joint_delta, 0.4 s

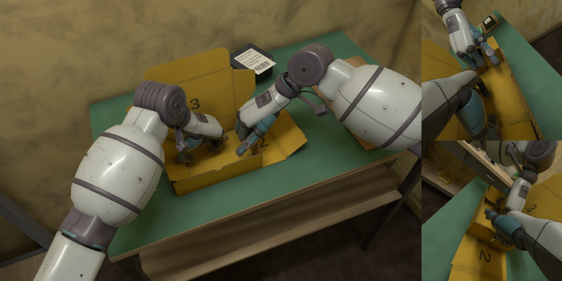R joints 63 25 -45 87 69 -74 -49, 739 -21 33, 13 -1 -99, 7 100 -1, 0, tips 84 118 98, 32 62 90, 7 61 93. L joints 61 32 -43 92 57 -80 -33, 730 142 21, 4 25 -97, -36 91 22, 28, tips 24 -25 133, 25 -93 135, 9 -55 93. Torso joints 509. Base. Camera 197 147 710, 64 -5 -77, -20 -97 -10

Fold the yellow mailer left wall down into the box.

R503494489480491494500500t500500500i500500501m500501505 L458515543497559574439501t500501501i500500500m499501500 T498 B500500500
